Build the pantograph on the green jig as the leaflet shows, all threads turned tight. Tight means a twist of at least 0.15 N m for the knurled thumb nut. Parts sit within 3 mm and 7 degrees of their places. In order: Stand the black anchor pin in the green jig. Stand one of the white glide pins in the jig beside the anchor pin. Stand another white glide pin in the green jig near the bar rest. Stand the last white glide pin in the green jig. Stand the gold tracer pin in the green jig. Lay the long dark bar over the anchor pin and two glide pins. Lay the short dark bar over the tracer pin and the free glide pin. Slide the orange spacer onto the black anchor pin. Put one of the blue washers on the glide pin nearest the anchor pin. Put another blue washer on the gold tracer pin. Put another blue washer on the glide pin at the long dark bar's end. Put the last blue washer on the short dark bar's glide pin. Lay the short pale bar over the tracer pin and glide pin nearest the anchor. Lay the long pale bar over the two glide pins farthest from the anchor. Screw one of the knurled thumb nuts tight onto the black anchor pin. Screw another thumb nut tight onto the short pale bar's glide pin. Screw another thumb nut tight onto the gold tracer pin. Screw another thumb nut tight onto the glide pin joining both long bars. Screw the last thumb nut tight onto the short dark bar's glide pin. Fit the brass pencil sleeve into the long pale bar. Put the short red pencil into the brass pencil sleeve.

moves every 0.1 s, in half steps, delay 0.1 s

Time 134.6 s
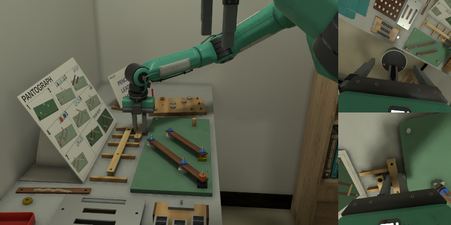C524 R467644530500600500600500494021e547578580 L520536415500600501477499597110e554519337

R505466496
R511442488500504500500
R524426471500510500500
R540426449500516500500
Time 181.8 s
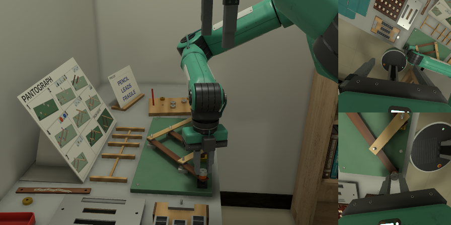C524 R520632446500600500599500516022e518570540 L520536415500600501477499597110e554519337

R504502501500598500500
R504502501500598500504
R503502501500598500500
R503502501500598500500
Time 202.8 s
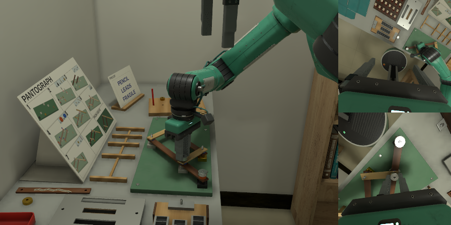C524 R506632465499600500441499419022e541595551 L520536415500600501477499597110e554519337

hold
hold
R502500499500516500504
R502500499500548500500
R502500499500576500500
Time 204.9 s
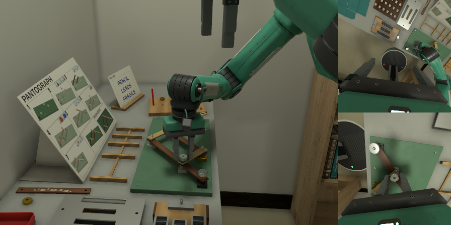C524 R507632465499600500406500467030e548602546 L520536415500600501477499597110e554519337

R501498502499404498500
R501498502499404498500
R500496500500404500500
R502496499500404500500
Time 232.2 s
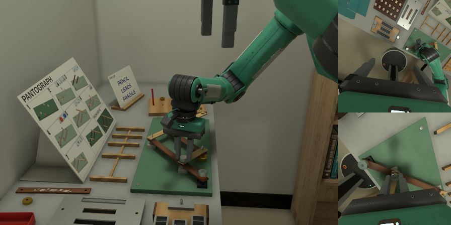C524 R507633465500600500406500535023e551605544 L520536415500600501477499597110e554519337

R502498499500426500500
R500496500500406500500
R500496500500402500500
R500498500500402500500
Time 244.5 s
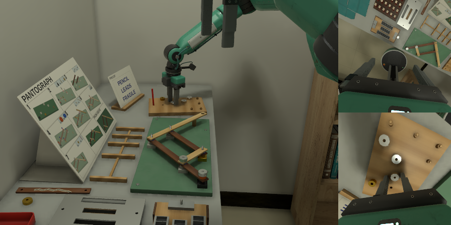C524 R497643595499600500559501419025e574535613 L520536415500600501477499597110e554519337

hold
R501496497
R501482497
R503462495
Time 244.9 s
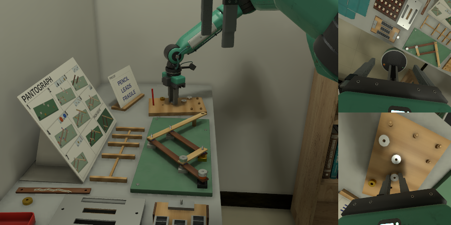C524 R497642595499600500560500420022e574534614 L520536415500600501477499597110e554519337

R506440479500496500500
R511426456500490500500
R517432431500482500500
R520448411500478500500
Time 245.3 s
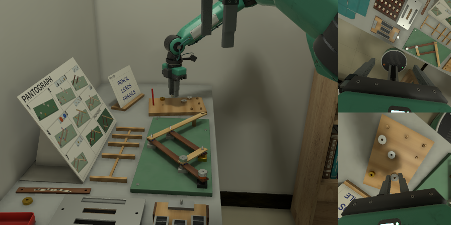C524 R499630589499600500563501423022e576528615 L520536415500600500477499597110e554519337

R523470399499476498500
R523484393499474498500
R523494389500472500500
R524494390500474500500
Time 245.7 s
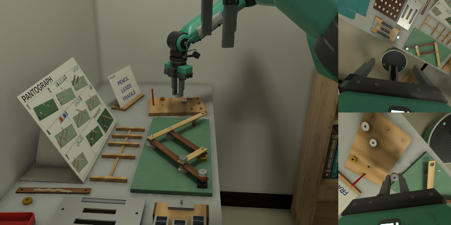C524 R503624568499600500577501436022e575528615 L520536415500600501477499597110e554519337

R524494390500474500500
R524494390497474499500
R524496390497472499500
R524496390500472500500
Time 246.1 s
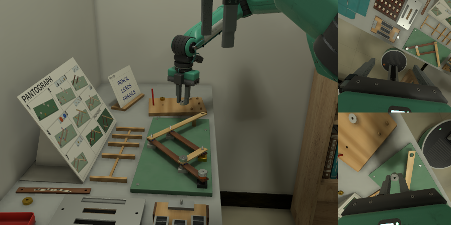C524 R508623546499600500588501452022e571538612 L520536415500600500477499597110e554519337

R523494393500474500500
R524494390500474500500
R524494390500474500500
R526496390500472500500
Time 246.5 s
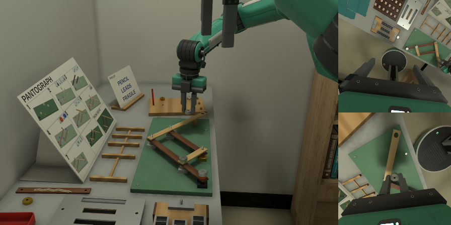C524 R514622521499600500596501472022e560557602 L520536415500600500477499597110e554519337

R524494390500474500500
R526494390500474500500
R523496393500474500500
R523500393500474500500
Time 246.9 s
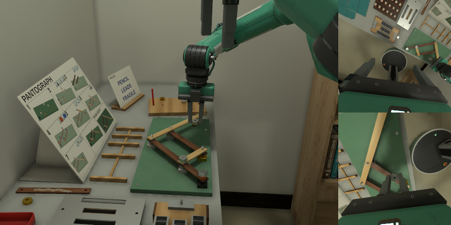C524 R518621501499600500599501489022e552569591 L520536415500600500477499597110e554519337

R522504404499476498500
R521510419500480500500
R514518447500486500500
R508524474
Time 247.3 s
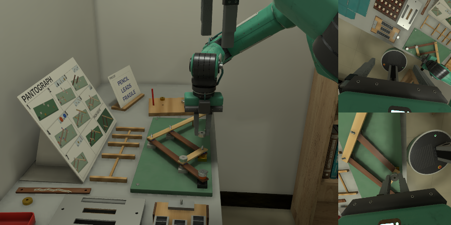C524 R522623482499600500600501505022e542579575 L520536415500600501477499597110e554519337

R504520492
R503510501
R503502501
R502500499
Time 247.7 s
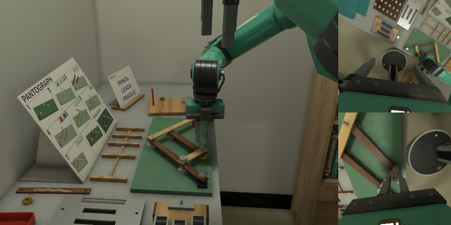C524 R522627481499600500600501507022e542582572 L520536415500600501477499597110e554519337

hold
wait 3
R501502502
R501508502500498500500
R501510502
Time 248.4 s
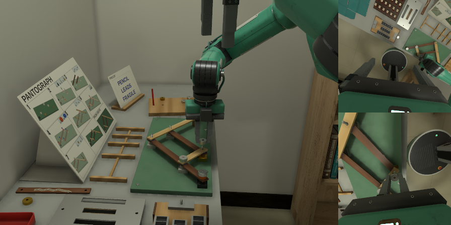C524 R522627481499600500600501507022e542582572 L520536415500600501477499597110e554519337

R502508499
R502508499
R502508499
R503508501
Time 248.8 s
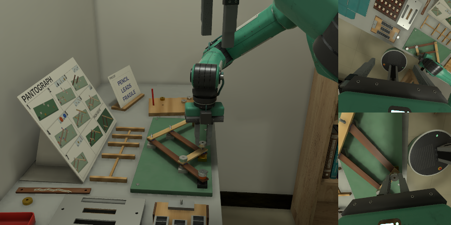C524 R522630481499600500600501507022e543582572 L520536415500600501477499597110e554519337

R502508499
R502498499
hold
hold
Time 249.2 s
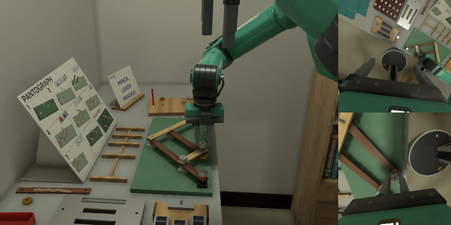C524 R522630481499600500600501507022e543582572 L520536415500600501477499597110e554519337

hold
hold
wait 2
R499500498
R501502497
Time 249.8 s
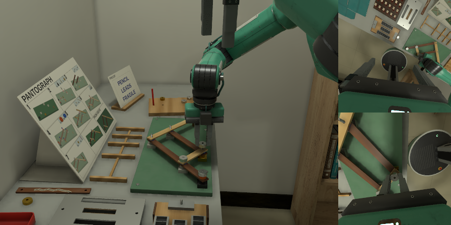C524 R522630481499600500600501507022e543582572 L520536415500600501477499597110e554519337

R503502497
R506502498
R508502499
R507500502
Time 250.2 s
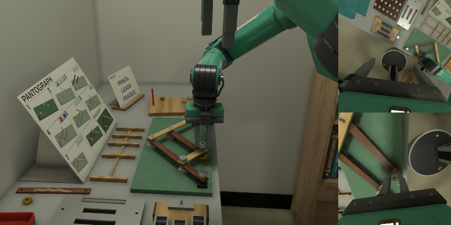C524 R522630480499600500600501507022e543582572 L520536415500600501477499597110e554519337

R505500503
R504500505
R502500506
R497500503
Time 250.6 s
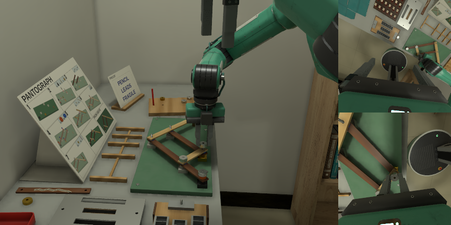C524 R523630481499600500600501508022e543582573 L520536415500600501477499597110e554519337

R496502499
R495502497
R496500495
R501500491
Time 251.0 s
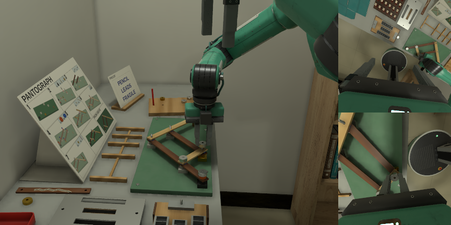C524 R522630481500600500600500507022e543582572 L521536415500600501477499597110e554519337

R506500492
R507500496
R508500497
R509498501
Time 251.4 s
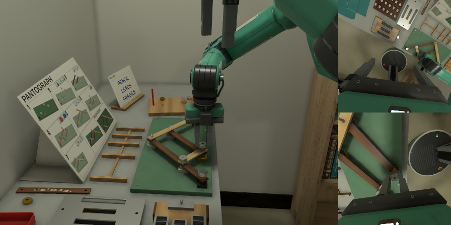C524 R522630480499600500600501507022e543583571 L520536415500600501477499597110e554519337

R508500506
R504500507
R500500506
R495500504
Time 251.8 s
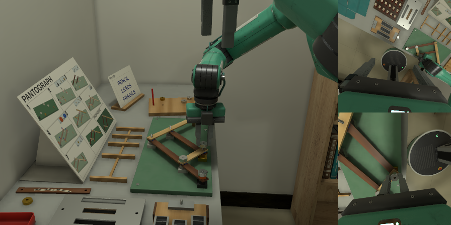C524 R523630481499600500600501508022e543582573 L520536415500600501477499597110e554519337

R492500501
R494500496
R497500492
R501500491
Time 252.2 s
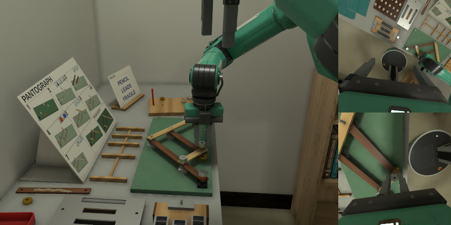C524 R522630481500600500600500507022e543582572 L520536415500600501477499597110e554519337

R505500490
R508500493
R511500496
R511498501
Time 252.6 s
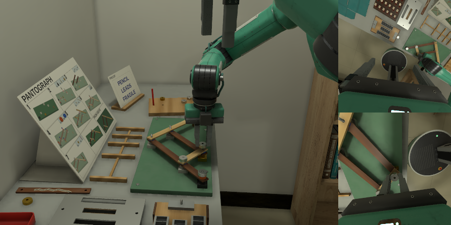C524 R522630480500600500600500507022e542583571 L520536415500600501477499597110e554519337

R510500505
R503500503
R497500499
hold
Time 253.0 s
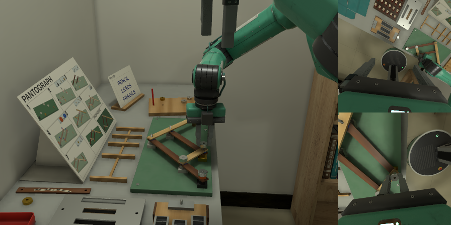C524 R523630481499600500600501508022e543582572 L520536415500600501477499597110e554519337

hold
hold
hold
R500494500
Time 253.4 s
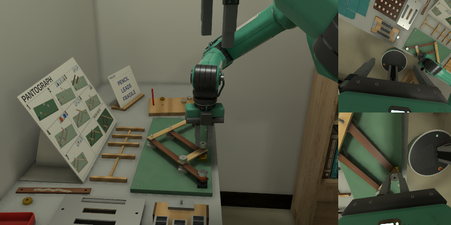C524 R522630481499600500600501507022e543582572 L520536415500600501477499597110e554519337

R500484500
R502480499
R502484499
hold
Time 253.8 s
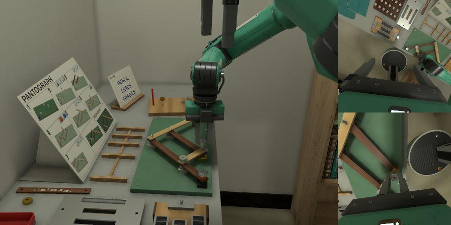C524 R522627481499600500600501508022e542582572 L520536415500600501477499597110e554519337

R502496499
hold
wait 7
R503502501
R503506501500502500500
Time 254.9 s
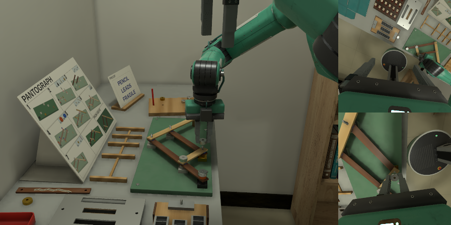C524 R522627481499600500600501508022e542581572 L520536415500600501477499597110e554519337

R503508501
R502508499
R502508499
R502508499
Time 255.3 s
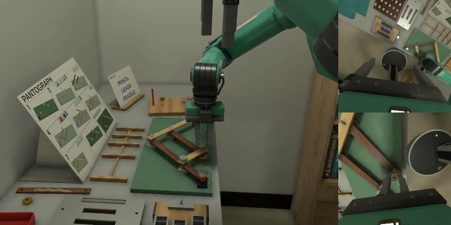C524 R522629481500600500600500507022e543582572 L520536415500600501477499597110e554519337

R503508501
R502508499
R502508499
R502506499
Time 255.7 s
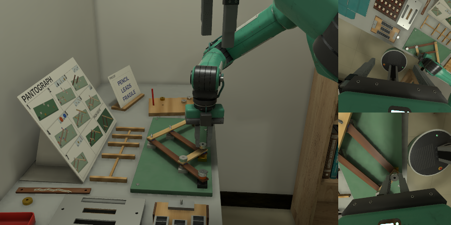C524 R522631481500600500600500507022e543582572 L520536415500600501477499597110e554519337

hold
R502500499
hold
hold
R503500501500514500504
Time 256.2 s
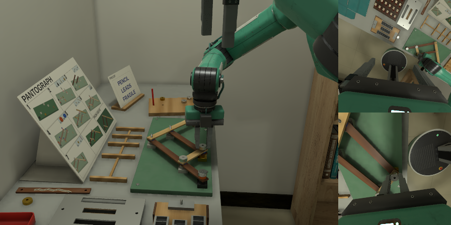C524 R522632481500600500600500507022e543583572 L520536415500600501477499597110e554519337

R503500501500548500500
R503500501500580500500
R504500499500594500500
R504500499500596500500
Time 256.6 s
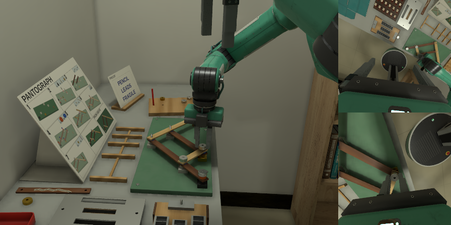C524 R522632481500600500594500467022e546585572 L520536415500600501477499597110e554519337

R504500499500594500500
R504500499500594500500
R504500499500594500500
R504500499500594500500
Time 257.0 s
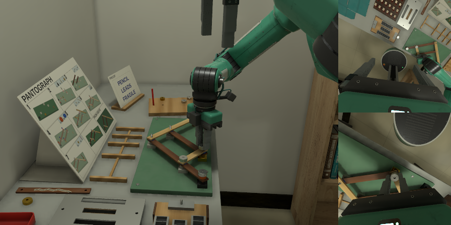C524 R522632481500600500552500415022e551592569 L520536415500600501477499597110e554519337

R504500499500594500500
R504500499500596500500
R504500499499596503500
R504500499501594502500
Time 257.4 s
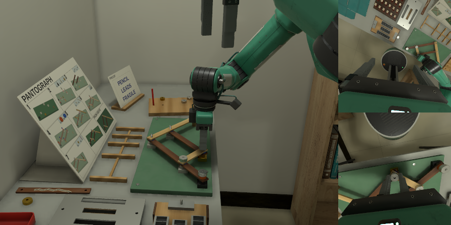C524 R522632481499600500477500403022e560601564 L520536415500600501477499597110e554519337

R502500499500594500500
R501500497500596500500
R502500499500594500500
R504500499498594501500
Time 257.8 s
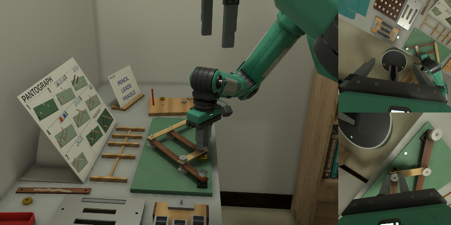C524 R522632481499600500426500433022e566607558 L520536415500600501477499597110e554519337

R504500499498596501500
R504500499500596500500
R504500499500594500500
R504500499500594500500
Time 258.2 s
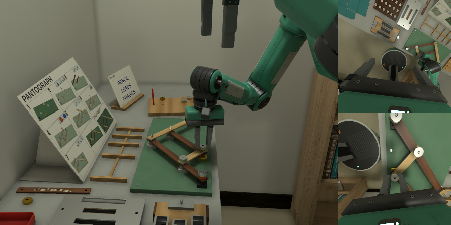C524 R522632481499600500400499504022e576615549 L520536415500600501477499597110e554519337

R504500499500570500500
R504500499500534500500
hold
hold
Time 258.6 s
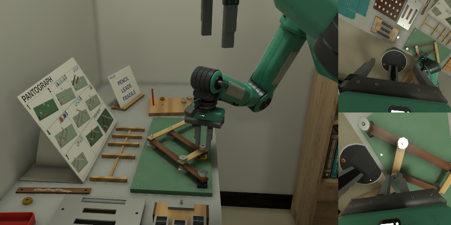C524 R522632481499600500407499536022e576615548 L520536415500600501477499597110e554519337

R502500499499490498510
R502500499499456498508
R502500499500422500500
R500498500500406500500
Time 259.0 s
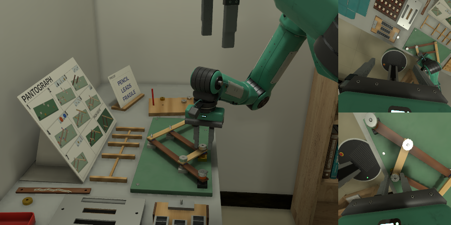C524 R522632481499600500400499508030e572612553 L520536415500600501477499597110e554519337

R500498500501404497500
R502498499501406497500
R502498499500406500500
R503498501498406501500
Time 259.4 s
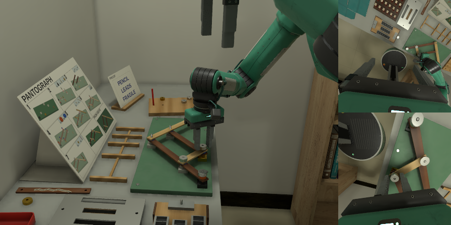C524 R522632481499600500418500442030e562603562 L520536415500600501477499597110e554519337

R503498501499406498500
R502498499499406498500
R502498499500406500500
R502498499500404500500
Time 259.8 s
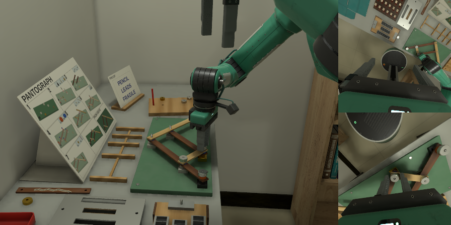C524 R522632481499600500474500404030e554595568 L520536415500600501477499597110e554519337

R502498499500404500500
R500498500499406498500
R500498500500406500500
R502498499500406500500
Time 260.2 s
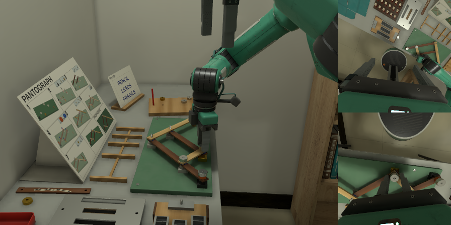C524 R522632481500600500533500406030e549589570 L520536415500600501477499597110e554519337

R502498499500406500500
R502498499500406500500
R502498499500404500500
R502498499502406499500
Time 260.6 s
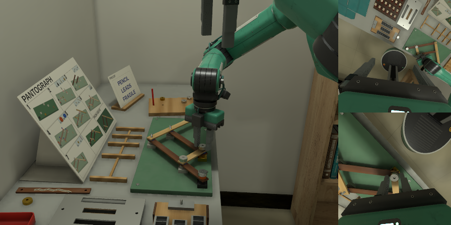C524 R522633481499600500590501456030e542581573 L520536415500600501477499597110e554519337

R502498499502406499500
R502498499499406498500
R502498499499406498500
R500498500500406500500
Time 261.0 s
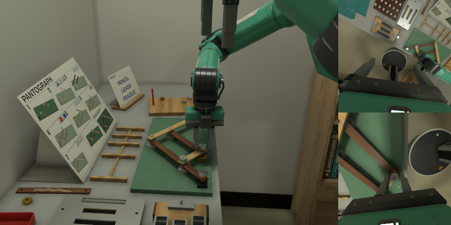C524 R522633481500600500599500514030e539576573 L520536415500600501477499597110e554519337

R502498499500404500500
R502498499500404500500
R502498499500404500500
R502498499502406499500
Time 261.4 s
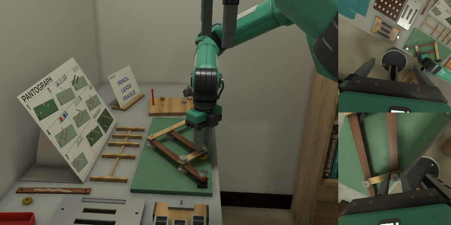C524 R522633481499600500561501580030e534570574 L520536415500600501477499597110e554519337

R502498499502406499500
R502498499500404500500
R502498499500404500500
R502498499500404500500
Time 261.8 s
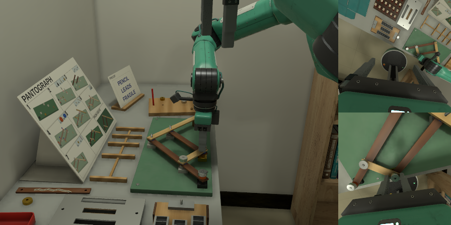C524 R522633481499600500496500600030e531565573 L520536415500600501477499597110e554519337

R502498499500406500500
R502498499502404499500
R502498499502406499500
R502498499500430500500
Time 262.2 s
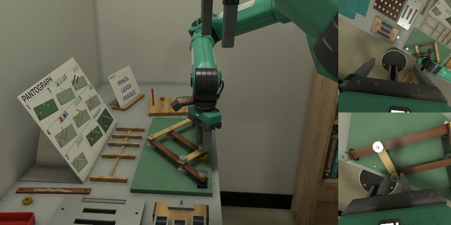C524 R522633481499600500440500580030e529561573 L520536415500600501477499597110e554519337

R502498499500466500500
hold
R502498499
R502498499500500500486
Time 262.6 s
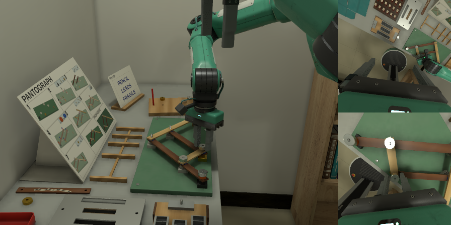C524 R522633481500600500423500564030e527559572 L520536415500600501477499597110e554519337

R502498499500524500500
R502498499500562500500
R502498499498586501500
R503498501498594501492
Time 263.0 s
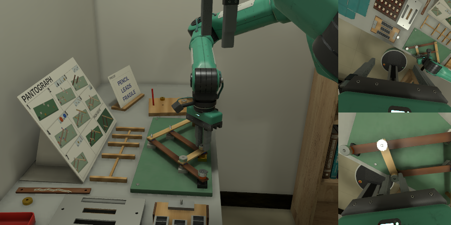C524 R522633481500600500451500587023e529562573 L520536415500600501477499597110e554519337

R503498501500594500500
R504498499500596500500
R504498499500596500500
R504498499500596500500
